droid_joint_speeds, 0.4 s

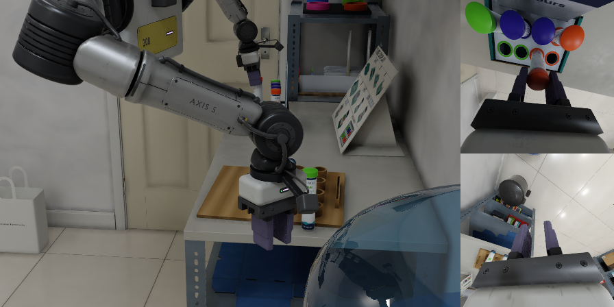R joints 96 68 -120 98 89 -65 66, 479 -450 1071, 0 0 -100, -58 -81 0, 26. L joints 46 117 -107 101 105 -20 -12, 105 714 1033, 18 11 -98, 27 -96 -6, 34. Torso joints 522. Base. Camera 706 -1318 1528, -30 89 -34, 95 32 0

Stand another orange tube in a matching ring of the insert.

[0.00, 0.00, 0.00, 0.00, 0.00, 0.00, 0.00, 0.73, 0.17, -0.18, -0.20, -0.22, 0.25, -0.07, -0.25, 0.71, 0.000, 0.000, 0.000, 0.000]
